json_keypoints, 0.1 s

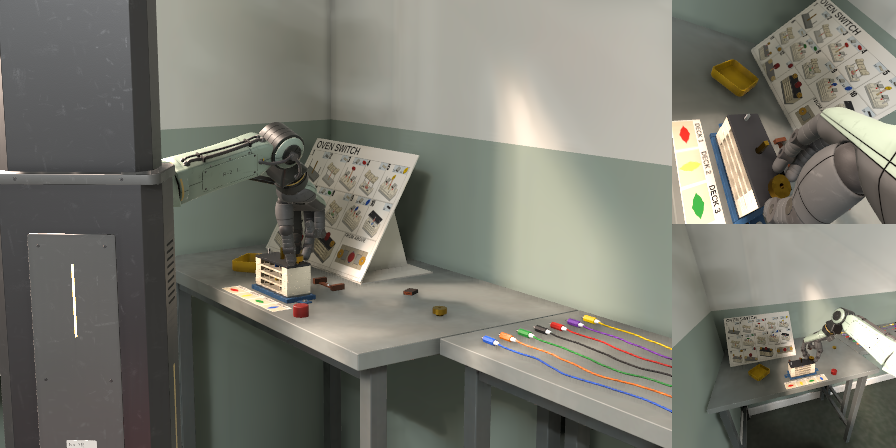R 404 -260 95, 0 0 -100, 97 -25 0, 31, tips 19 31 149, 30 81 150, 8 81 150, -13 49 80. Base. Camera -1643 -488 545, 98 7 -19, 7 -100 0
{"arm": {"points": [403.8, -259.3, 214.6, 379.6, -253.1, 94.5, 428.6, -266.0, 94.6], "thumb": [19.3, 31.0, 149.0], "index": [30.4, 80.7, 150.1], "middle": [8.1, 80.9, 149.5], "ring": [-13.3, 48.5, 79.6]}, "base": [0.0, 0.0, 0.000]}

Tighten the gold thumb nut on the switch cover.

{"arm": {"points": [403.4, -260.5, 214.0, 379.0, -260.5, 94.0, 428.1, -259.7, 94.0], "thumb": [19.4, 33.0, 149.0], "index": [30.3, 79.9, 150.0], "middle": [8.1, 80.6, 149.5], "ring": [-13.3, 48.7, 79.1]}, "base": [-0.1, 0.0, 0.000]}
